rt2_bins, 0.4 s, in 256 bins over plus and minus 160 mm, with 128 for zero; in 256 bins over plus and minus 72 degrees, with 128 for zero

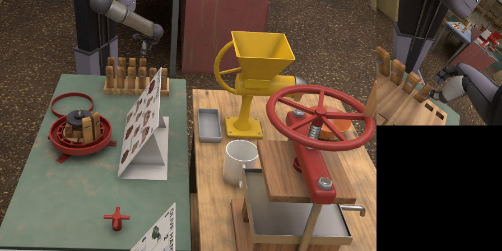R 282 -131 173, -23 -14 -96, -51 86 -1, 24, tips 12 22 104, 20 58 105, 5 58 105, -8 34 55. Base. Camera 1346 -1771 1225, -35 72 -60, 88 47 6

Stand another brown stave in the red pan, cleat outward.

0 128 128 128 128 128 128 180 128 128 128 128 128 128 128 128 128 128 128 128 128 128 128
